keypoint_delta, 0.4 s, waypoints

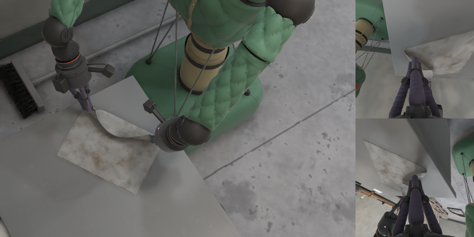R -81 1369 675, 29 89 -36, -39 45 80, 4. L 110 1368 583, -27 93 26, -32 17 -93, 3. Camera 2252, 11 90 43, 99 -12 0

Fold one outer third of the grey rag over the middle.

R489520485494498491508494487 L497522470495493519482489512
